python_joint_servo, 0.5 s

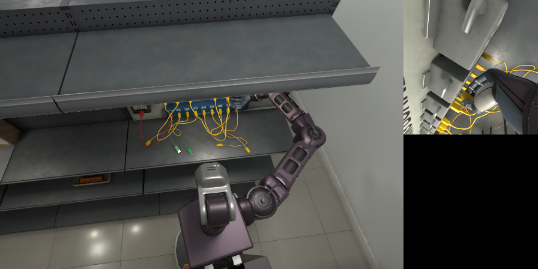R joints 94 65 -93 78 132 -61 116, 576 -259 1250, 42 90 -8, 3 -10 -99, 9, tips 13 28 104, 18 51 105, 3 48 106, -10 44 102, -23 45 92. Torso joints 838. Base. Camera -5 39 2001, 48 -13 -87, -28 -96 -1
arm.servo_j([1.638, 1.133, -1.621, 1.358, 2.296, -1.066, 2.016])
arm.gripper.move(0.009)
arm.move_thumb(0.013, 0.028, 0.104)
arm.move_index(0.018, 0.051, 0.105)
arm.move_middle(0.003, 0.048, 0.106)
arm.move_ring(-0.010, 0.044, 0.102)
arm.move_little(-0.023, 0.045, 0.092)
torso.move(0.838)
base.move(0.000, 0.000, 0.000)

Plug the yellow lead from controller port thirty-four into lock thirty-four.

arm.servo_j([1.633, 1.117, -1.619, 1.331, 2.299, -1.071, 2.007])
arm.gripper.move(0.000)
arm.move_thumb(0.015, 0.047, 0.098)
arm.move_index(0.017, 0.042, 0.102)
arm.move_middle(0.004, 0.039, 0.102)
